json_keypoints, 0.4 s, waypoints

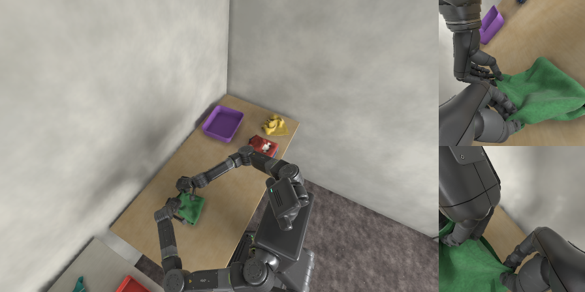R 560 -64 107, 14 1 -99, 97 19 14, 3, tips 17 30 124, 21 47 125, 8 48 126, -13 47 122, -28 49 109. L 530 53 105, 16 1 -99, -10 100 0, 1, tips 16 -42 124, 21 -59 126, 4 -58 126, -13 -53 122, -27 -54 110. Base. Camera 90 393 1383, 26 -54 -80, -90 -43 0
{"right": {"points": [543.2, -64.9, 225.4, 548.9, -66.2, 105.0, 570.8, -61.9, 108.1], "thumb": [17.1, 30.1, 123.8], "index": [20.8, 47.3, 124.6], "middle": [7.9, 47.8, 126.0], "ring": [-12.7, 46.6, 122.1], "little": [-27.7, 49.4, 109.1]}, "left": {"points": [510.7, 51.1, 223.1, 529.0, 63.5, 104.7, 531.0, 42.4, 104.7], "thumb": [15.6, -42.3, 124.4], "index": [21.1, -59.2, 125.7], "middle": [4.1, -57.7, 126.0], "ring": [-13.1, -52.6, 121.6], "little": [-27.2, -53.7, 109.6]}, "base": [0.0, 0.0, 0.000]}

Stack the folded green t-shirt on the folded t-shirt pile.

{"right": {"points": [418.6, -70.0, 336.0, 450.3, -70.9, 219.9, 468.9, -68.4, 226.7], "thumb": [18.7, 61.4, 110.9], "index": [18.8, 29.4, 115.6], "middle": [4.9, 38.3, 120.6], "ring": [-12.7, 46.4, 122.1], "little": [-27.7, 50.1, 109.1]}, "left": {"points": [397.5, 45.1, 334.3, 440.7, 55.6, 222.3, 441.6, 35.6, 222.6], "thumb": [19.2, -74.1, 107.7], "index": [20.0, -41.2, 118.7], "middle": [4.8, -46.7, 121.4], "ring": [-13.0, -51.8, 121.3], "little": [-26.9, -53.9, 109.6]}}
